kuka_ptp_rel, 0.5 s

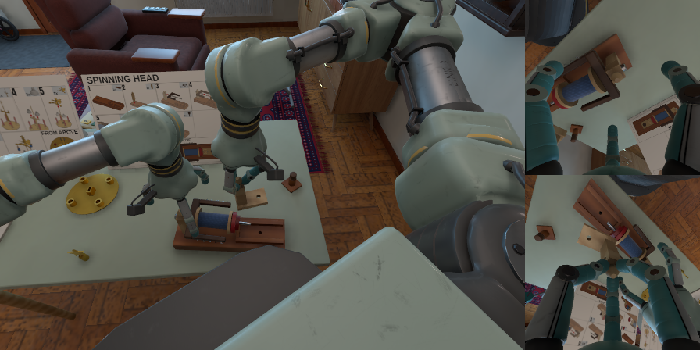R joints 99 45 -95 135 121 -99 50, 375 -165 1017, 8 7 -99, 34 93 9, 13, tips 0 -13 146, 12 7 146, -13 8 146. L joints 80 6 -89 99 112 -113 5, 445 -50 929, 9 2 -100, 57 82 7, 138, tips 0 77 147, 67 -39 147, -67 -38 146. Torso joints 402. Base. Head -32 52. Camera 90 -43 1430, 52 -33 -79, -54 -84 0

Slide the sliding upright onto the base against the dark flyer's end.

R: PTP_REL {A1 -14.80, A2 8.64, A3 -0.65, A4 -2.97, A5 -11.17, A6 10.65, A7 -4.72}
R: GRIP(0.0)
L: PTP_REL {A1 0.34, A2 -0.61, A3 -0.51, A4 -0.55, A5 0.77, A6 -0.14, A7 0.47}
L: GRIP(138.2)
